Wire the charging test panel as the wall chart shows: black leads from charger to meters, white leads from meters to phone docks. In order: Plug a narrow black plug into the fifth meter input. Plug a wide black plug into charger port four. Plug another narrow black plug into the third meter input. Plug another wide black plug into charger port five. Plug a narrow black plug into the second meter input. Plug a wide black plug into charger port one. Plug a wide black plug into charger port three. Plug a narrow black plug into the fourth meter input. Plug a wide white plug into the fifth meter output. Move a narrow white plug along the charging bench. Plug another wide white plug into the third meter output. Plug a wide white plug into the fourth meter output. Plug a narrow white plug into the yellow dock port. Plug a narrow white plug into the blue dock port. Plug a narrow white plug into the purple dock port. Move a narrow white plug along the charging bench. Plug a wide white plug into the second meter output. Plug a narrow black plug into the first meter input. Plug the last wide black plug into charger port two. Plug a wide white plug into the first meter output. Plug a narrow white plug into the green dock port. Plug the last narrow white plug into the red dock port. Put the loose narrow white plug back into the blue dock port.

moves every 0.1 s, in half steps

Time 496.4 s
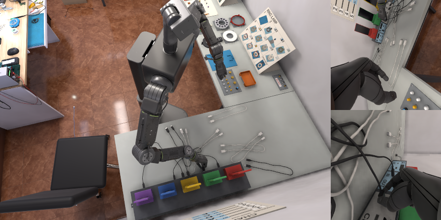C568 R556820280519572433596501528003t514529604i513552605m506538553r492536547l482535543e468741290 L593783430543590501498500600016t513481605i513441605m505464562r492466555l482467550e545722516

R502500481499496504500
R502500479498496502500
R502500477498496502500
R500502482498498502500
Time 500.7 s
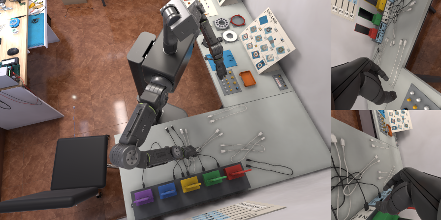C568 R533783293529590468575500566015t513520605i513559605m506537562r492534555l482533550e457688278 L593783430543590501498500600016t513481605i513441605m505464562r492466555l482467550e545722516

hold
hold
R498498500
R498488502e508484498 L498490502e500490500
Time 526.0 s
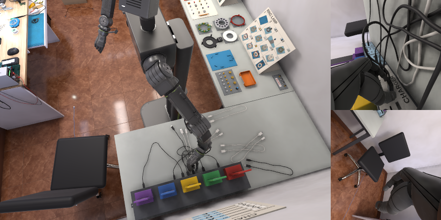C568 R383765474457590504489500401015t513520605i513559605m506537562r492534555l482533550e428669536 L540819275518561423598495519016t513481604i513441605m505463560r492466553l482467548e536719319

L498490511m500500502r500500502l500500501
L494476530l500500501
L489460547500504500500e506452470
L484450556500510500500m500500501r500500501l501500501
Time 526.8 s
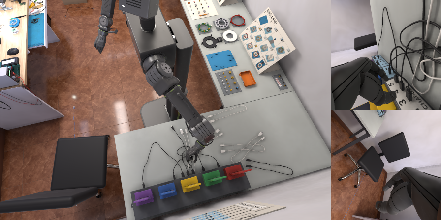C568 R382765474457590504489500401015t513520605i513559605m506537562r492534555l482533550e428669536 L537807288506561421600494503016t513481604i513441605m505463562r492466555l482467549e537705311

L481428559504570501500e506442480
L478436563504570501500e508444486
L475452562504570501500e499458486
L479466557504570501500e493474485
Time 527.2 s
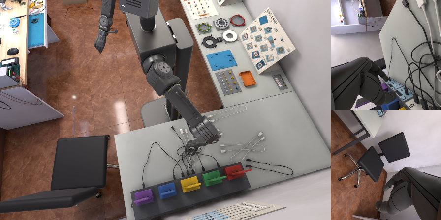C568 R383765474457590504489500401015t513520605i513559605m506537562r492534555l482533550e428669536 L532794300472563428591495460016t513481604i513441605m505463562r492466555l482467549e538696308

L481476549504570501500
L486480543504570501500
L486484542504572499500
L484488544504570499500e462494473
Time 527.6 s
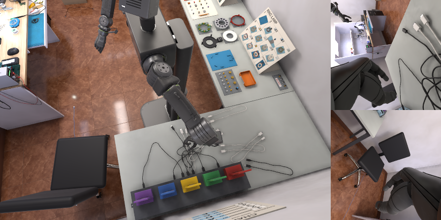C568 R383765474457590504489500401015t513520605i513559605m506537562r492534555l482533550e428669536 L528791308446565446568496427016t513481604i513441605m505463562r492466555l482467549e535693305

L482494544504570497500e455496470
L481496547504570497500e458498472
L481500547504570497500e458492474
L478502545504570497500
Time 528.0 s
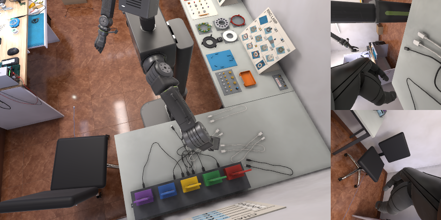C568 R382765474457590504489500401015t513520605i513559605m506537562r492534555l482533550e428669536 L524790317430566473534497406016t513481604i513441605m505463562r492466555l482467549e528693300

L480506543504570497500
L479508541501572496500
L478512543501570496500
L476518545501570496500
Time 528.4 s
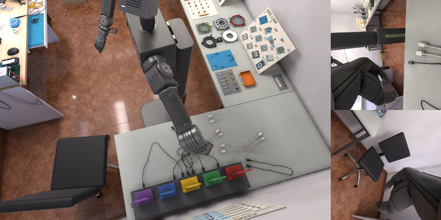C568 R382765474457590504489500401015t513520605i513559605m506537562r492534555l482533550e428669536 L521791324426567499499498400016t513481604i513441605m505463562r492466555l482467549e522690296

L472534554501570496500
L466556568501570496500
L462578577499570496500
L460596575499568496500
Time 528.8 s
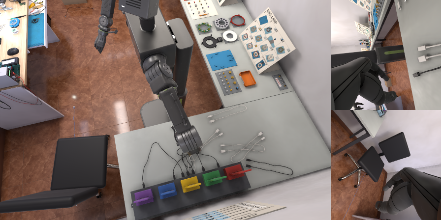C568 R382765474457590504489500401015t513520605i513559605m506537562r492534555l482533550e428669536 L516799337435568532455499411016t513481604i513441605m505463562r492466555l482467549e521694297

L465600560497564496500
L471594540497560496500
L481580520495552497500
L489566508495546497500
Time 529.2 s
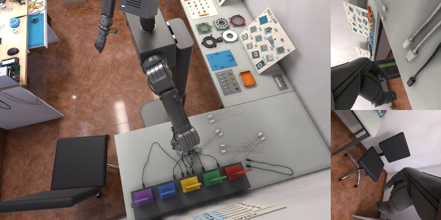C568 R382765474457590504489500401015t513520605i513559605m506537562r492534555l482533550e428669536 L511814347451569553427500432016t513481604i513441605m505463562r492466555l482467549e520709301

L494548499495534497500
L498528498
hold
hold
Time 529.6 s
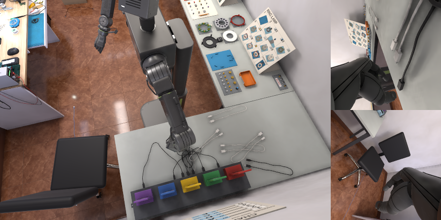C568 R382765474457590504489500401015t513520605i513559605m506537562r492534555l482533550e428669536 L511820347460571558417500444016t513481604i513441605m505463562r492466555l482467549e517715303

hold
hold
L500514502
L498530502
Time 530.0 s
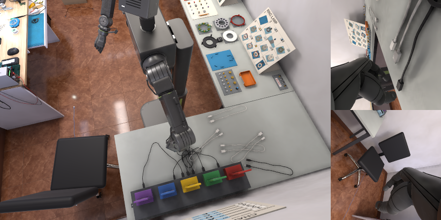C568 R382765474457590504489500401015t513520605i513559605m506537562r492534555l482533550e428669536 L511822347460571558417499444016t513481604i513441605m505463562r492466555l482467549e517715303

L496540503502502500500
L496540503
L498528502
hold
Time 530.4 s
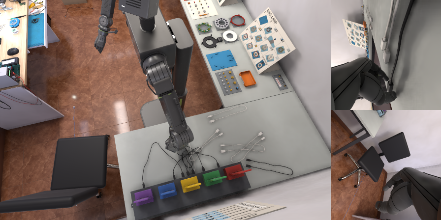C568 R382765474457590504489500401015t513520605i513559605m506537562r492534555l482533550e428669536 L510828347460570559417500444016t512481604i513441605m505463562r492466555l482467549e516722307

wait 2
L502500500t500498500i500503500
Lt500495500i500505500
L502498500i500506500
Lt501496500i501506500
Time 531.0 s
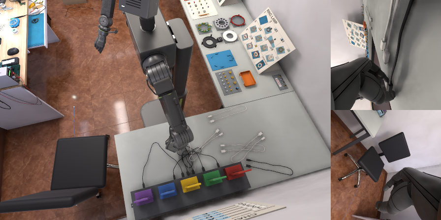C568 R382765474457590504489500401015t513520605i513559605m506537562r492534555l482533550e428669536 L510828347461570559417500444011t512477604i512445606m506463562r492466555l482467549e516722307

Lt501496500i501506500
L500500500i501506500
Lt500496500i501506500
Lt500496500i501507500
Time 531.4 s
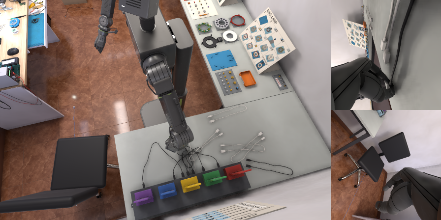C568 R382765474457590504489500401015t513520605i513559605m506537562r492534555l482533550e428669536 L510827347461570559417500444005t513474604i513450606m506463562r492466555l482467549e516722307

Lt500499500i500504499
Lt500494498i501508497m500500499r500500499
Lt501489496i502513494m500500497r500500497l500500498
Lt501489496i501508496
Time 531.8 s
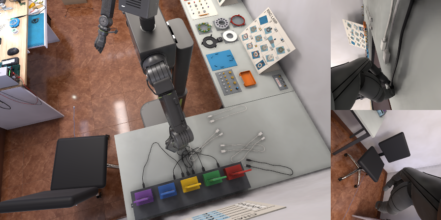C568 R382765474457590504489500401015t513520605i513559605m506537562r492534555l482533550e428669536 L510827347461570559417500444004t512475605i513454606m506463561r492466555l482467549e516722307

Lt501493498i501504498m500500497
Lm500500497r500500498l500500498
L500490498i501505498r500500498
L495468495t501493498i501507497m500500497r500500498l500500498
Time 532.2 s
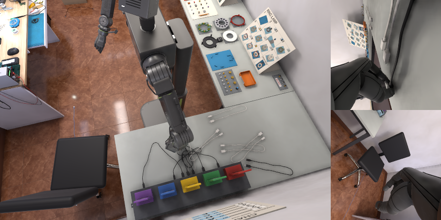C568 R382765474457590504489500401015t513520605i513559605m506537562r492534555l482533550e428669536 L510827347461570559417500444004t513474604i513452606m506463558r492466552l482467547e516722307

L488450488500492500500t501495499i501506498r500499498l500499498
L480452480500472500500t501494499
L470464471500452500500t501493498i501507497
L463480465500436500500t501491498i501509497m500500499r500499498
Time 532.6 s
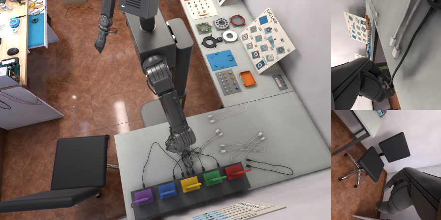C568 R382765474457590504489500401015t513520605i513559605m506537562r492534555l482533550e428669536 L507820345456571555422500437004t513474604i514452606m506463556r492465550l482466545e518714303

L455490458500430500500t501490497i501510496m500499498l500500499
L452498452500430502500t501489496i502511496
L450500451500430502500t501488496i502512495r500499498l500499499
L448500451500428502500m500500499
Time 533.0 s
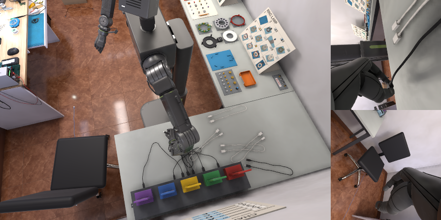C568 R382765474457590504489500401015t513520605i513559605m506537562r492534555l482533550e428669536 L498819336437571531457500410003t513473604i513452605m506462554r492464548l482465544e521713304

L448500453500428502500
L452498450500428500500i502512496m500500499l500500499
L457498449498428500500
L463496446498428500500
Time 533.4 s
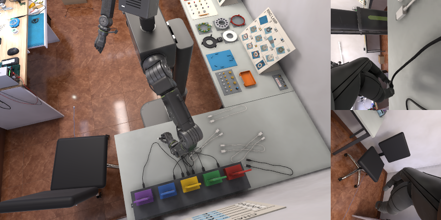C568 R382765474457590504489500401015t513520605i513559605m506537562r492534555l482533550e428669536 L490818328430571506492501400003t513473604i513452605m506462553r492464547l481465543e525712306

L468496443498428502500
L474496440500428502500
L479494437500428502500
L485494436500428500500
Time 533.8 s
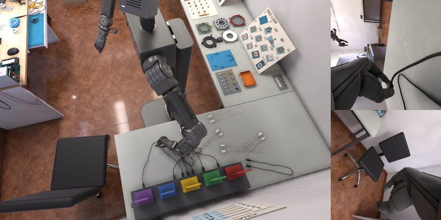C568 R382765474457590504489500401015t513520605i513559605m506537562r492534555l482533550e428669536 L484818315434571474538501407003t513473604i513452606m506462553r492464547l481465542e530712309

L491492432498428500500
L494492430498428500500
L496492429498428500500
L496492427500428500500
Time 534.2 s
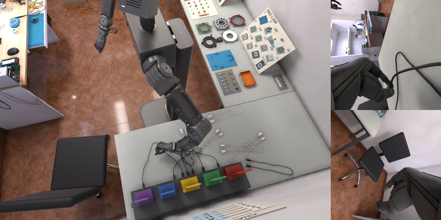C568 R382765474457590504489500401015t513520605i513559605m506537562r492534555l482533550e428669536 L483816304448571452568500427003t513473604i513452606m506462553r492464547l481465542e537712314

L496492427500428500500
L496492425498428500500
L494490426498428500500
L496490425498428500500e530558600
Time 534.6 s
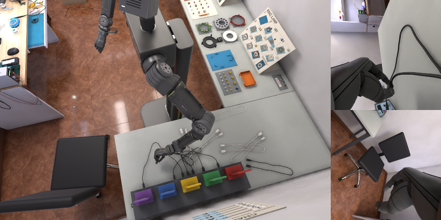C568 R382765474457590504489500401015t513520605i513559605m506537562r492534555l482533550e428669536 L483815291473571435592500461003t512473604i513452606m506462553r492464547l481465542e543716324

L496492425498430500500e512582626
L496496427498434500500
L501504433500442500500
L509516441500454500500
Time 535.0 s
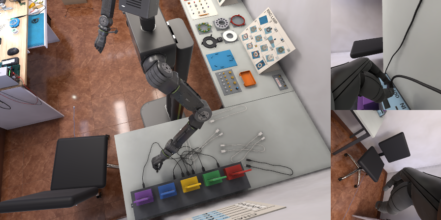C568 R383765474457590504489500401015t513520605i513559605m506537562r492534555l482533550e428669536 L482814276503570429600500504003t512473604i513452606m506462553r492464547l481465542e542732347

L512526447500466500500
L512532449500474500500t503488496
L509530453500480500500
L508520468500486500500
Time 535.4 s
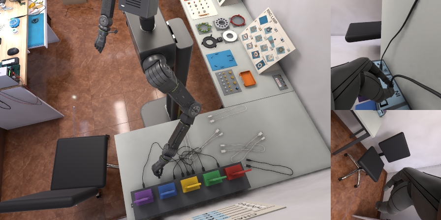C568 R382765474457590504489500401015t513520605i513559605m506537562r492534555l482533550e428669536 L484817268514571431598500520003t513473604i513452606m506462553r492464547l481465542e530742353

hold
Lt501490497i502510496
Lt501494499i501507498
Lt501495499i501505498m500500501r500500501l501500501
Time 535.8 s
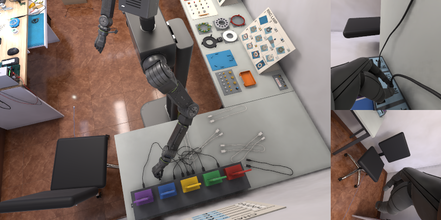C568 R382765474457590504489500401015t513520605i513559605m506537562r492534555l482533550e428669536 L485819265517571431597500524004t513473604i514452606m506462553r492464547l481465542e528744353

Lm500501502r500501502l501501502
hold
L500502498m500501502
hold
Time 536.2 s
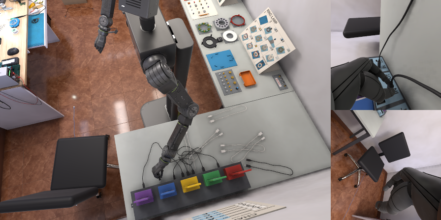C568 R382765474457590504489500401015t513520605i513559605m506537562r492534555l482533550e428669536 L485819265517571431597500524004t513474604i514452605m506463555r492465549l482466544e528744353

hold
hold
L496498491497496496500
L493500485497494493500
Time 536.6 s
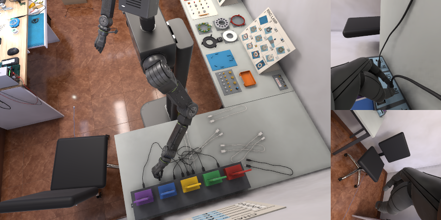C568 R382765474457590504489500401015t513520605i513559605m506537562r492534555l482533550e428669536 L485819264518570431597500525004t513474604i514452605m506463555r492465549l482466544e527744353

L493504483
L495506487499496496500t501493498i501506498
L499504486t500494499i500505499
L499502486
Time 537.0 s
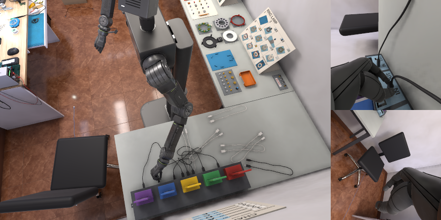C568 R382765474457590504489500401015t513520605i513559605m506537562r492534555l482533550e428669536 L484820262522569431596497527004t513473604i513452606m506463555r492465549l482466544e521748355

L502502489r500500501
L502500491t501494498i501506498
Lt500492497i501507497
L503500495t500491497i501508497m500499499r499500499
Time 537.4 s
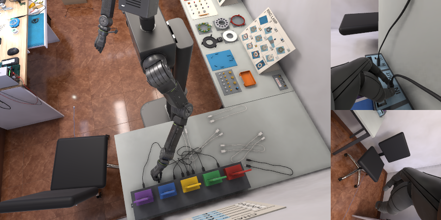C568 R382765474457590504489500401015t513520605i513559605m506537562r492534555l482533550e428669536 L484820261522569431596497527003t514474604i513452605m506463556r492465550l482466544e521748353

Lt500489497i502509497m500499498r499499498l500499499
Lt500488497i502510497
Lt500487496i502512496m500500498
Lt500488496r500500499l500500499
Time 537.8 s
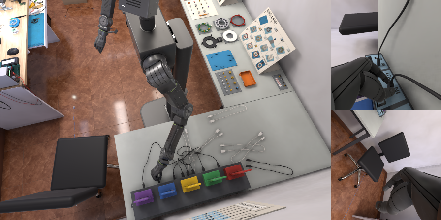C568 R382765474457590504489500401015t513520605i513559605m506537562r492534555l482533550e428669536 L484820261522569431596497527003t514473604i514452606m506462554r491464548l482465543e521747353

Lt501479492i503521490m499500500
L503498495t503469484i506530482
Li506531481
Lt503468483i506531481
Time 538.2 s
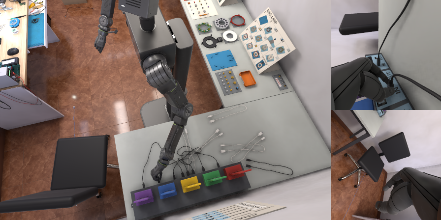C568 R382765474457590504489500401015t513520605i513559605m506537562r492534555l482533550e428669536 L484820261522569431596497527002t514472604i514453605m505462553r491464547l482465543e521747353

L503500495m501500499
L505500493500500498500
L504500491500502498500
L506500489499502496500
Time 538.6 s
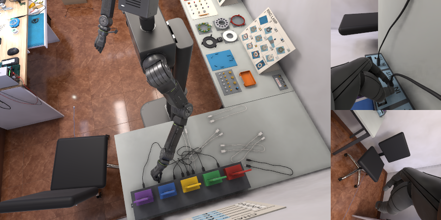C568 R382765474457590504489499401015t513520605i513559605m506537562r492534555l482533550e428669536 L484820261522569431596497527002t514471604i514453605m506462553r491464547l482465543e521747353

L508500486501504496500
L507500484
L507500482501504496500e501496485
L509500482501504496500e501496484
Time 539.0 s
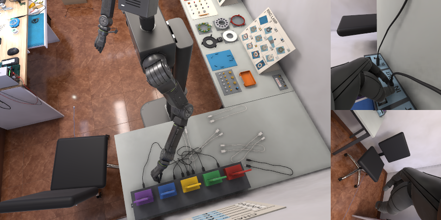C568 R382766474457590504489499401015t513520605i513559605m506537562r492534555l482533550e428669536 L484820260522569431597494525001t516471604i514452605m506462553r491464547l482465543e521747352

L508500480501504496500e503494483
L510500478499504496500t500470484e504492481
Le505494485
hold
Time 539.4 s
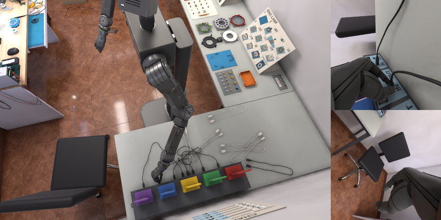C568 R382766475457590504489499401015t513520605i513559605m506537562r492534555l482533550e427669536 L485820259521569431597492522001t516471604i514452605m506462553r491464547l482465543e521746350

Lt501470484i507532480
hold
hold
L504500489
L503500495
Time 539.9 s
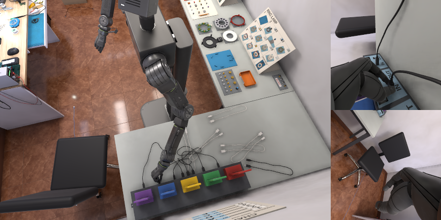C568 R382766475457590504489499401015t513520605i513559605m506537562r492534555l482533550e427668536 L485819259521569431597492522001t517471604i514453605m506462553r491464547l482465543e522746350

L500500502
L499500506
L499500506
hold
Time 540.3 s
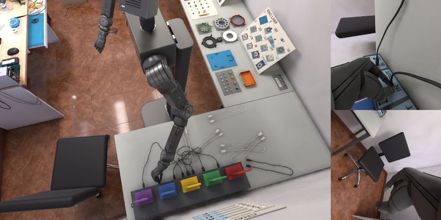C568 R382765474457590504489500401015t513520605i513559605m506537562r492534555l482533550e427669536 L485820260522568430597492522002t515471604i513453605m506462553r491464547l482465543e521747352

Lt501476489i505526486r500499499
Lt500484494i503518492m500500499
hold
L500500502502500500500t501486496i502515494
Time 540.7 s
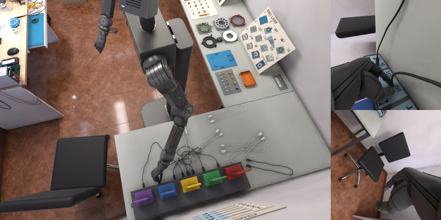C568 R382765474457590504489500401015t513520605i513559605m506537562r492534555l482533550e428669536 L485819260522568430597492523003t515472604i517452606m506462552r491463547l482465543e521747352

Lt500495499i498506498m500500501
Lt499500500i498500500m500500501
Lt500500499i499499500
Lt500501499i499498499
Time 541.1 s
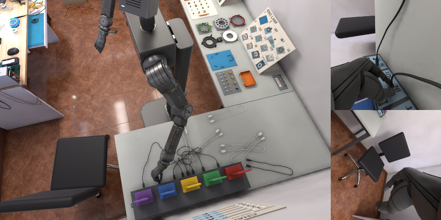C568 R382765474457590504489500401015t513520605i513559605m506537562r492534555l482533550e428669536 L484820260522569431597492522006t514474604i514450606m506462553r491463547l482465543e521747353

Lt500501499i499498499
Lt500505500i499493500m500500501r500501501l500500501
Lt499508500i499491500m500500503r500501502
Lt499506501m500500504r500502505l501502505
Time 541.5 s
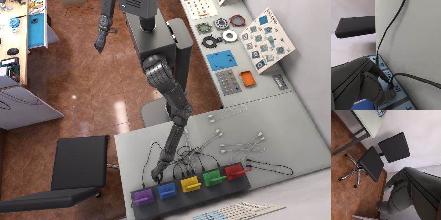C568 R382765474457590504489500401015t513520605i513559605m506537562r492534555l482533550e428669536 L484820260522569431597492522014t514480604i513443605m506462554r491464548l481465543e520747353

Lt499502501m499501507r500501503l500501503
Li500499500m499501506r500501505l501501505
Lm500502504r500501504l500501503
L500498502m500500502r500501504l501501503
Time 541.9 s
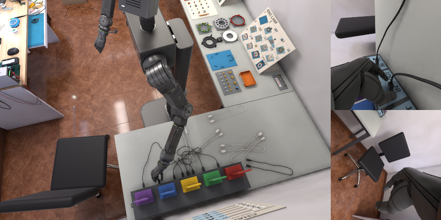C568 R382765474457590504489500401015t513520605i513559605m506537562r492534555l482533550e428669536 L484820260522569431597492522016t513480605i513441605m505464561r492466554l482467549e520747353

L495484517m500500502r500500502
L493468538r500500501
L500458561507500503500
L515458577513498504500
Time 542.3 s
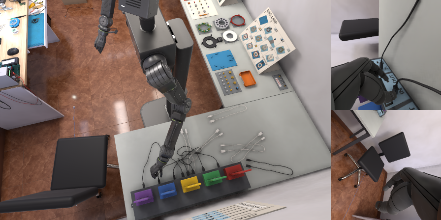C568 R382765474457590504489500401015t513520605i513559605m506537562r492534555l482533550e428669536 L484815267521570432597492522016t513480605i513441605m505464562r492466555l482467550e519749361

L538468590526496507500
L558480599534496510500e569462562
L573490604542496514500e605436537
L578496607544496516500e625414514
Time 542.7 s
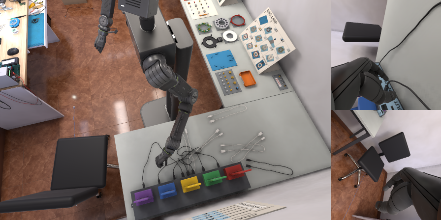C568 R382766474457590504489500401015t513520605i513559605m506537562r492534555l482533550e428669536 L491811282519581445597493523016t513480605i513441605m505464562r492466555l482467550e529744373

L580498609546494516500e618408510
L580498609548494515500e596412512
L580498609548494515500
L578498607546496516500
